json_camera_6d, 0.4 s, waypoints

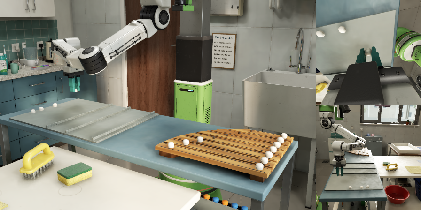R -428 -82 1720, -1 96 27, 55 -22 81, 21. Base. Camera 470, 0 -96 -27
{"arm": {"position": [-0.428, -0.082, 1.720], "rotation": [-0.838, -0.153, 0.524, 0.546, -0.221, 0.808], "gripper": 0.021}, "base": [0.000, 0.000, 0.000]}

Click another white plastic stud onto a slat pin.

{"arm": {"position": [-0.312, -0.054, 1.617], "rotation": [-0.839, -0.144, 0.525, 0.545, -0.221, 0.809], "gripper": 0.000}, "base": [0.000, 0.000, 0.000]}
